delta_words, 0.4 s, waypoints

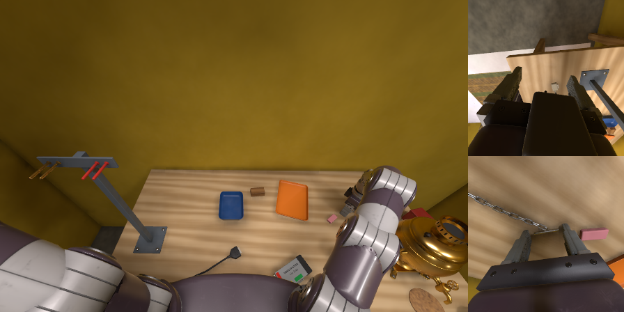R 537 768 433, -1 100 0, -77 -1 -64, 63. L -496 620 108, 0 100 0, 29 0 96, 94. Base. Camera 1567, 0 70 72, 100 0 0

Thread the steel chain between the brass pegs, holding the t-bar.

R down 12 tipaway 0 L right 0 B500500500
